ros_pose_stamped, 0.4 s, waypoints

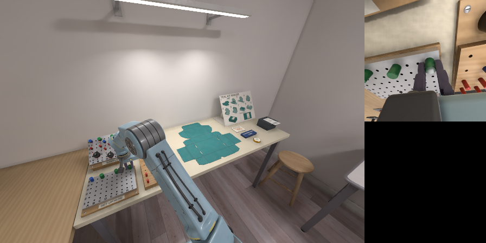R 596 234 22, 0 0 -100, 0 -100 0, 18. Camera 22 147 610, 79 -36 -50, -42 -91 0
pose: {position: {x: 0.5963, y: 0.2342, z: 0.0220}, orientation: {x: -1.000, y: -0.001, z: 0.000, w: 0.000}}
gripper: {position: 0.0182}

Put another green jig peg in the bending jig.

pose: {position: {x: 0.5962, y: 0.2345, z: 0.0214}, orientation: {x: -1.000, y: -0.001, z: 0.000, w: 0.000}}
gripper: {position: 0.0335}
